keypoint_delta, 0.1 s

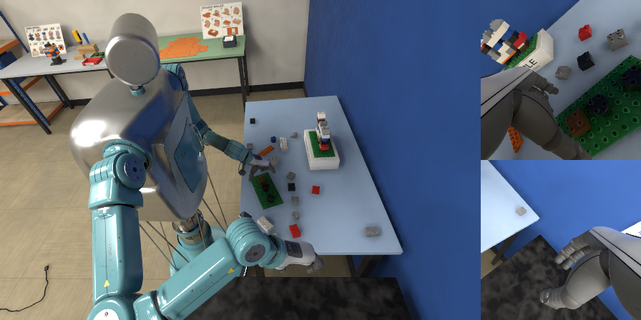R 66 637 250, 0 100 0, 100 0 9, 48, tips 15 15 125, 21 78 125, 4 78 125. L 3 871 763, 0 100 3, -95 1 -31, 72, tips 15 12 123, 15 -106 124, 6 -43 75. Base. Camera 926, -8 70 71, 99 11 0

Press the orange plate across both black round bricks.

R500500500496500500504500500t500500500i500500500m500500500 L501497504516500508484500493t500484502i500511502m500500500 B500500500
